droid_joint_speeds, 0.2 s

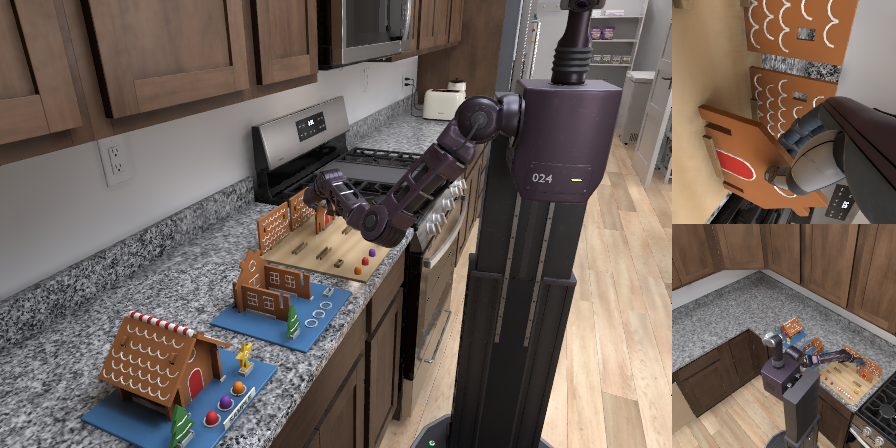R joints 11 33 135 88 -34 -48 -65, -232 -596 1008, -75 14 -64, -10 -99 -10, 9, tips 12 29 105, 17 50 106, 4 51 105, -11 51 102, -24 52 92. Torso joints 844. Base. Camera 1054 -219 1544, -88 -23 -41, -24 97 -1

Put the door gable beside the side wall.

[-0.01, 0.00, 0.00, -0.01, 0.00, 0.00, 0.00, 1.00, 0.000, 0.015, 0.000, 0.000, -0.017, 0.000, 0.000, -0.017, 0.000, 0.000, -0.022, 0.000, 0.000, -0.020, 0.000, 0.000, 0.000, 0.000, 0.00]
